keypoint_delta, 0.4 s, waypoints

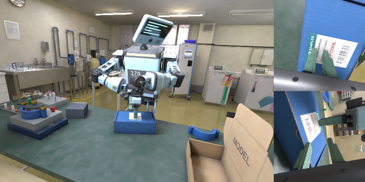R -21 336 824, 6 31 -95, 1 -95 -31, 37. L 14 350 717, 0 100 0, -2 0 100, 14. Base. Camera 449, 2 27 96, 100 -6 0

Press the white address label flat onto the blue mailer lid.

R415470488519512507523488499 L499513529500499500500500500 B500500500
